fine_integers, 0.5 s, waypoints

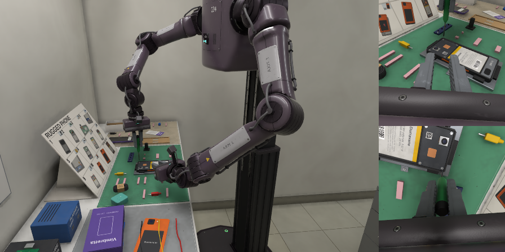R 405 -171 112, 0 0 -100, 99 12 0, 14. L 354 6 90, 31 -93 -21, -95 -31 0, 20. Base. Camera 504 862 562, -30 -89 -34, -95 32 0
40529,-17074,11209,20810,23503,24,1380,35392,625,9033,16171,-11647,13068,1989,0,0,0

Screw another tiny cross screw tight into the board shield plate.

40516,-17112,10268,20238,24011,6,0,35395,608,9032,16167,-11641,13070,1989,0,-1,0
